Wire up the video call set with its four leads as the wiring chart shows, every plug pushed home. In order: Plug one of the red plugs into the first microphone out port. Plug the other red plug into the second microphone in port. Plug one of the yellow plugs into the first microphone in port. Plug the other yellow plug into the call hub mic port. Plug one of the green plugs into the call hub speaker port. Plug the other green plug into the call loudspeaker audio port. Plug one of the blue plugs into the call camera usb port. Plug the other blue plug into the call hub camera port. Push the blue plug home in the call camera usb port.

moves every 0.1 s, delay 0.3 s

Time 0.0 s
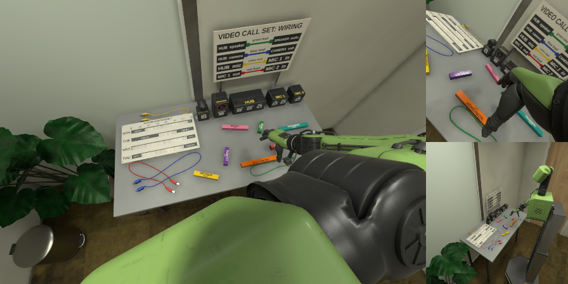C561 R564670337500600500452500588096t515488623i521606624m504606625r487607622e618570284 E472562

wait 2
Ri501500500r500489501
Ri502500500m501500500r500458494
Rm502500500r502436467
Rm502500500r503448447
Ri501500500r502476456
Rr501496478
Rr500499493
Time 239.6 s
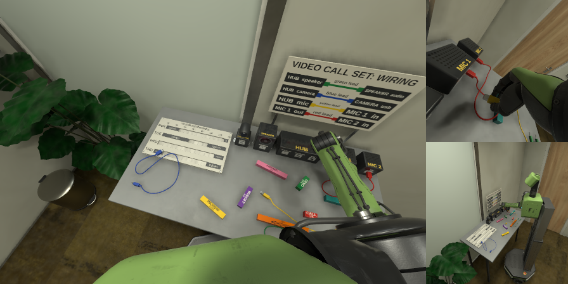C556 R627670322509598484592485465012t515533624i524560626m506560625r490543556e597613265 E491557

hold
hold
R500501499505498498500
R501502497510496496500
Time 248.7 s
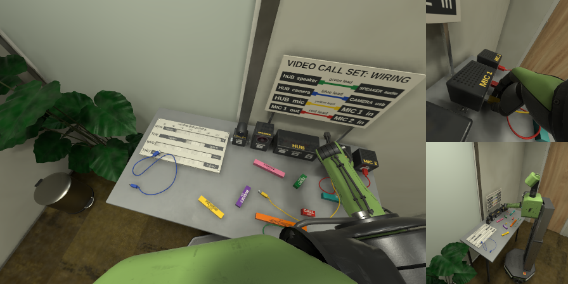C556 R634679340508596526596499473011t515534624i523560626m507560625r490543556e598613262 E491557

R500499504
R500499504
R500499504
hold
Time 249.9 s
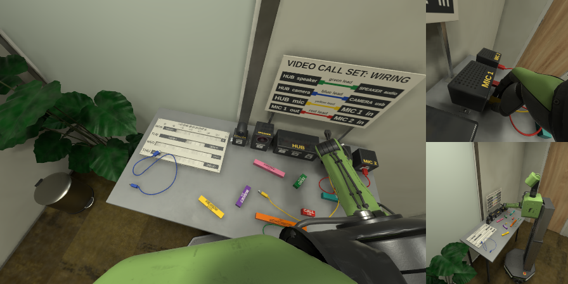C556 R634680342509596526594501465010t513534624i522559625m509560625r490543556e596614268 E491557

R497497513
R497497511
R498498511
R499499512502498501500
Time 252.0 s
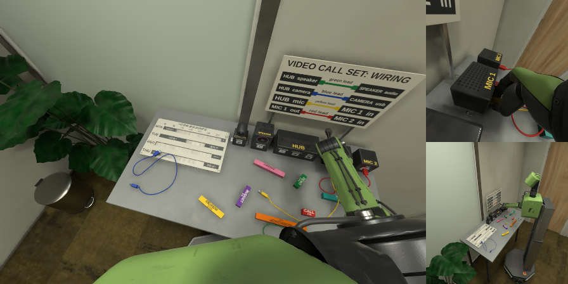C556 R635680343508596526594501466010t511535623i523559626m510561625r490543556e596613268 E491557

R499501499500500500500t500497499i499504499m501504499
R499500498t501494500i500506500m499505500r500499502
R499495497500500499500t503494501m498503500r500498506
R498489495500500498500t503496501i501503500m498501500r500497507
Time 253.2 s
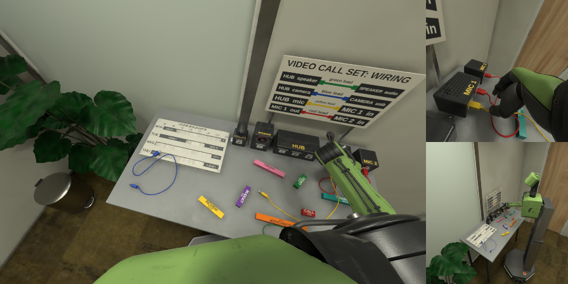C556 R631666329519594526593490466025t514527625i524567625m507567625r490540566e605608253 E491557

R500500500
hold
hold
hold
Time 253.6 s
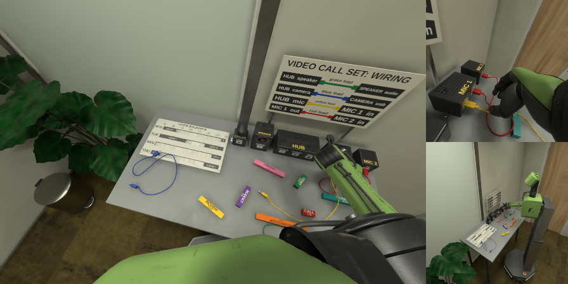C556 R631666327520594526593490466025t514527625i524567625m506567625r490540566e606608252 E491557

hold
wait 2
R492493495497494499500t501504500i500497500m500497500
R484488490494488498500t501505500i500496500m500495500
R480487487493485499500i500495500
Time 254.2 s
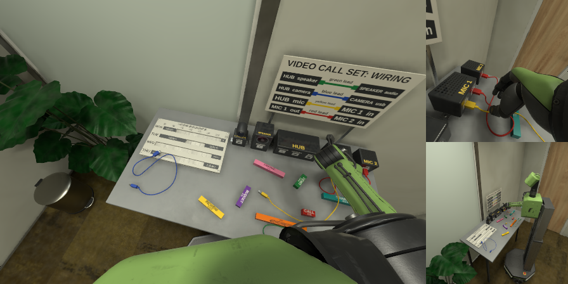C556 R631666328520594526593490466025t514527625i524567625m506567625r490540566e606608252 E491557

R478489486493485499500t501510497i500496499m500496498r500500499
R477491486492485500500t500501500i500499500m500499500r501500500
R475494486492485501500r500500501
R474496485493485501500r500500501
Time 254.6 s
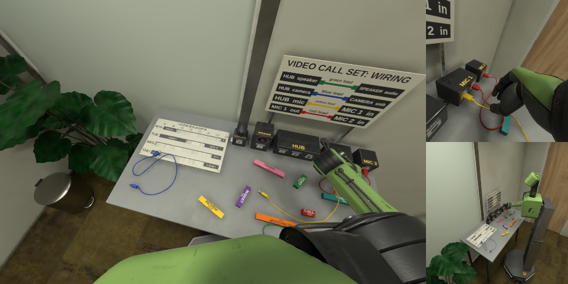C556 R623661322517596521598485487014t516533624i524562625m506562625r490540566e610603246 E491557

R474496484493485502500
R473498483493485503500
R472499483494485503500
R472500483494485504500
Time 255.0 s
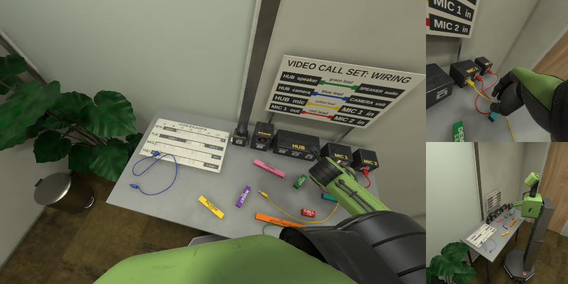C556 R612659315512598513598486511015t515532625i524562625m506562625r490540567e612600240 E491557

R472501483494485504500
R472502483494485505500
R475502484495486504500
R484502490497492503500
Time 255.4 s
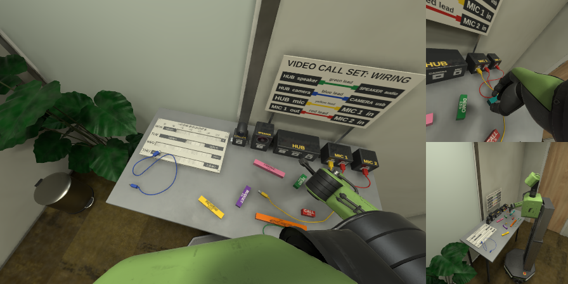C556 R600658307505600506594493534015t515532625i524562625m506562625r490540567e613597234 E491557

hold
hold
hold
R499500500500500500500
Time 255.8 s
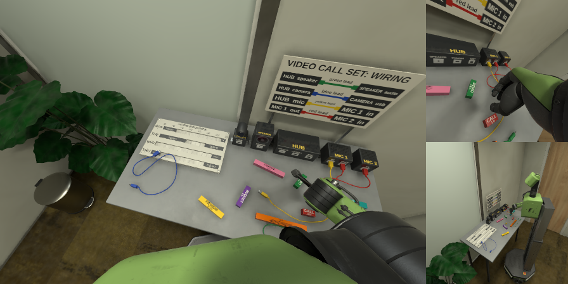C556 R593659303500600502589499546015t515532625i524562625m506562625r490540567e613597230 E491557

hold
B500500504
B500500515
B500500533
B500500549
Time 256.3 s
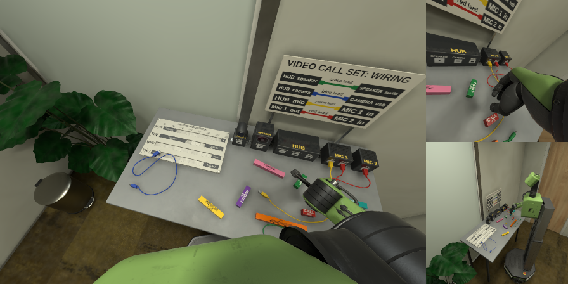C556 R593659303500600502589499546015t515532625i524562625m506562625r490540567e612597230 E491557

R499500502 B500500560
B500500565
B500500566
R499500500500499500500 B500500563
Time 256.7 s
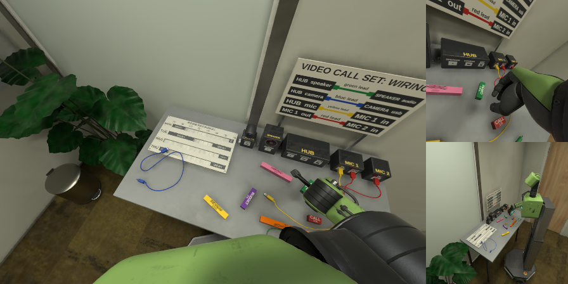C556 R593659303500600502589499546015t515532625i524562625m506562625r490540567e612597233 E491557

B500500553
R500500499500500500500 B500500540
B500500523
hold
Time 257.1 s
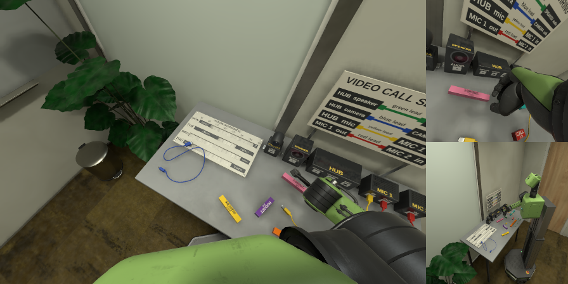C556 R593659303500600501588499547015t515532625i524562625m506562625r490540567e612597232 E491557

R501500498
hold
hold
hold
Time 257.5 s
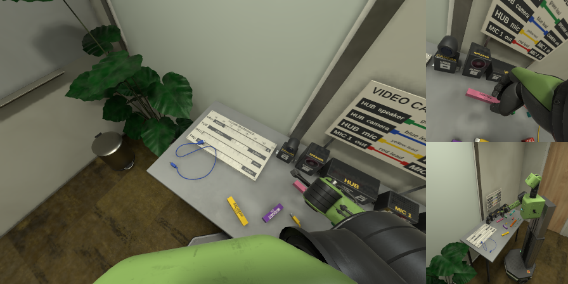C556 R593659303500600501589499546015t515532625i524562625m506562625r490540567e612597230 E491557

R507506487499497500500
R516511473498495500500
R519513467496495500500
R518514467495496501500
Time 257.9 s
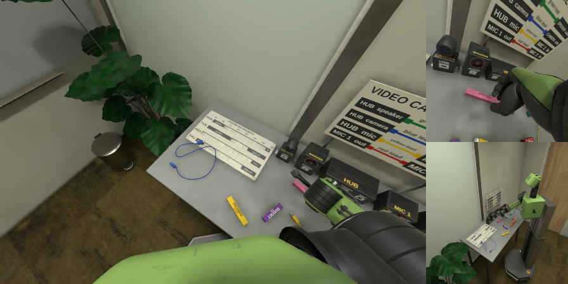C556 R593659302500600501589499546015t515532625i524562625m506562625r490540567e612597230 E491557

R517517469495497503500
R516519472496498505500
R511515480497500505500
R506510487
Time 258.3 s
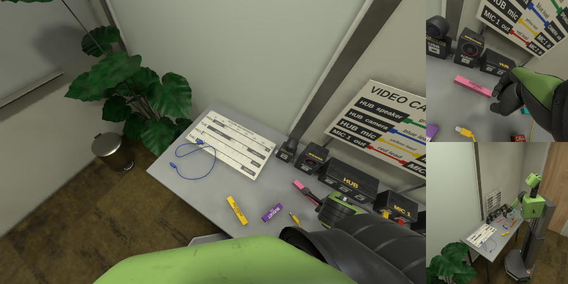C556 R601665288499600496585503553015t515532625i524562625m506562625r490540567e624574232 E491557

R502505493499501502500
R500502497500500501500
R500500500
hold
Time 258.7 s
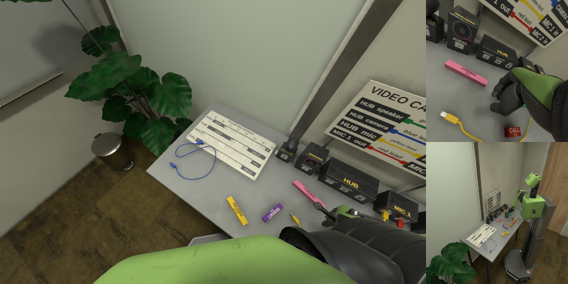C556 R606671281493599492584510553015t515532625i524562625m506562625r490540567e626569233 E491557

hold
hold
hold
R499500500
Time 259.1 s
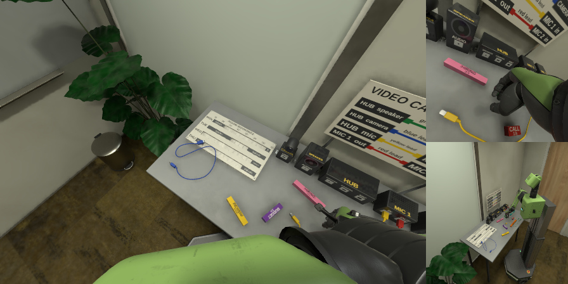C556 R606671280493599492584510553015t515532625i524562625m506562625r490540567e626569234 E491557

R499500501
hold
hold
hold
hold
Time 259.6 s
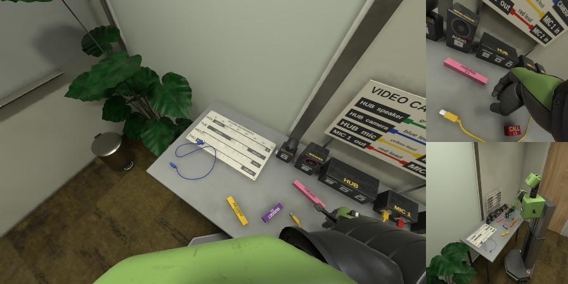C556 R606671281493599492584510553015t515532625i524562625m506562625r490540567e626569233 E491557

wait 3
R483502500500499502500
R466504501499498504500
R461508501499498505500
R465512501499499506500
R476513502499501505500
R488511502
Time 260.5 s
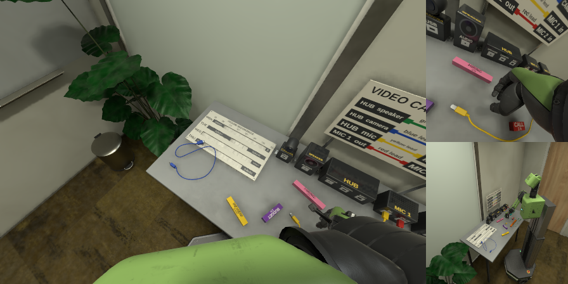C556 R596672281489599491583514555015t515532625i524562625m506562625r490540567e618583221 E491557

R496506500
R499502499
hold
hold
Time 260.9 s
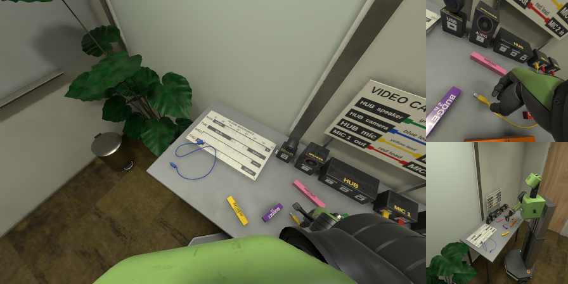C556 R587677281484598490582519554015t515532625i524562625m506562625r490540567e609593214 E491557

hold
hold
hold
hold
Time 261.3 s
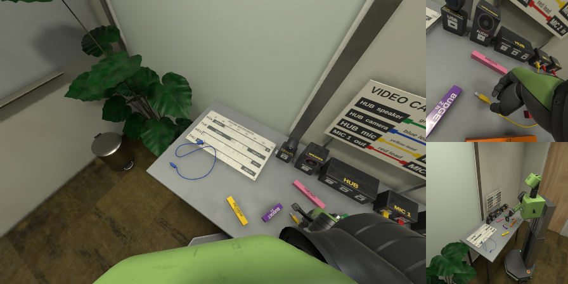C556 R587678281484598490582519554015t515532625i524562625m506562625r490540567e609593214 E491557

hold
R501506512501500499500
R502511523502500499500
R501512518
R501509506500500500500
R500507501
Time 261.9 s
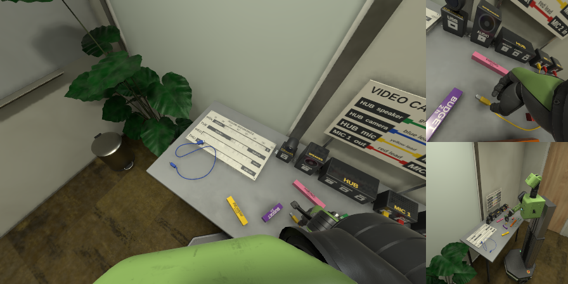C556 R588680286484598491582518554015t515532625i524562625m506562625r490540567e606598216 E491557

R500506500
R500504500500500500500
R501504500499500500500
R501503500
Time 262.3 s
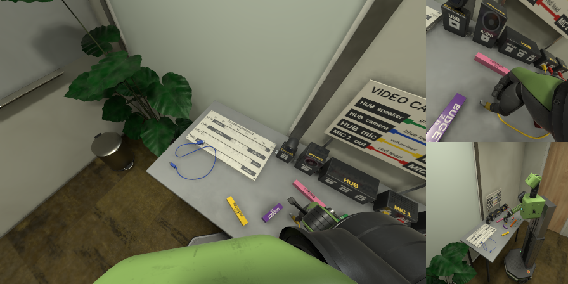C556 R588683288484598491582518554015t515532625i524562625m506562625r490540567e603601216 E491557

R500502498
R499502498499500501500
R498502497t501502499
R497502498
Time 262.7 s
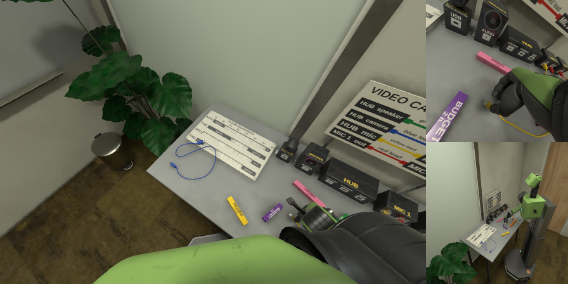C556 R587684287483598490582519554016t515531625i524562625m506562625r490540567e602602215 E491557

R497502498499500501500
R498503498
R498504498499500501500
R497504498t500501501
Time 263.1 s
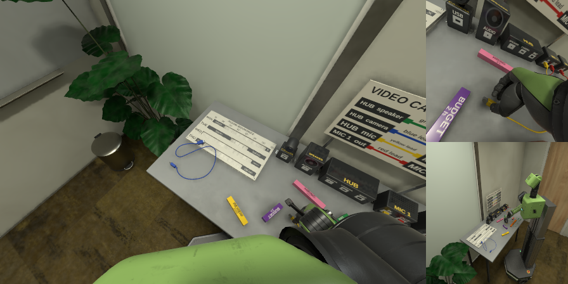C556 R585684285482598489582521554015t515532624i524562625m506562625r490540567e601603214 E491557

R496504498499500501500
R496503498t500503499i500498499m500498499r500500499
R498502498t501509497i499496499m500495498r500500497
Rt500508497
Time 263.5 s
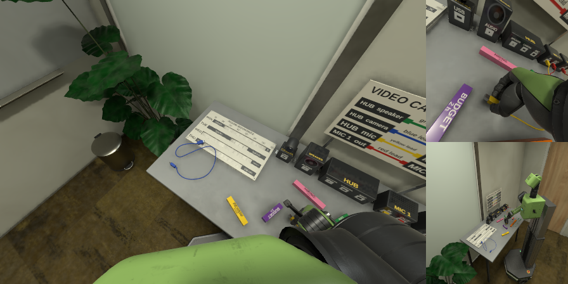C556 R583686284481597488581523554016t515531625i524562625m506562625r490540567e599604213 E491557

Rt500506498m500497499r500500497
Rt500507498m499497499r500500497
Rr500500497
Rt501509498i500496499m500496499r500500497
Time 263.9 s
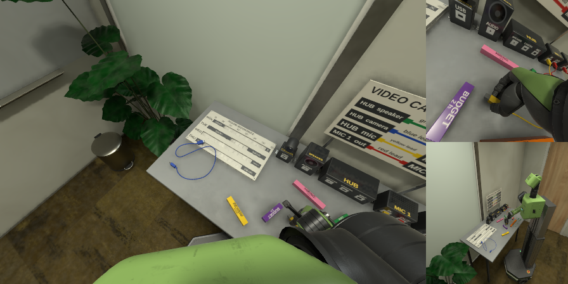C556 R583686284481597488581523554013t515532624i523561625m507561625r490540564e598604213 E491557

Rt502516495i499492498m500493497r500500497
Rt502519493i499491497m500491496
Rt502520493i499490497m499490496r500501497
hold
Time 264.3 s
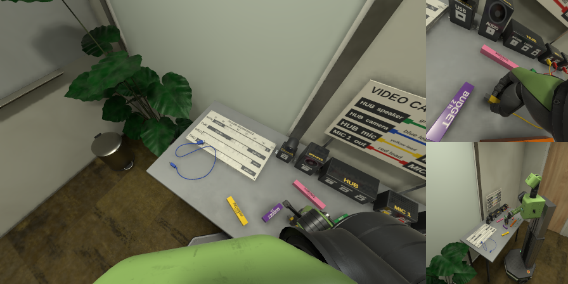C556 R583686284481597488581523554013t515533624i523561625m506560625r490540560e598604213 E491557

hold
R499497499r500501499
R499492499
R499485500501500499500
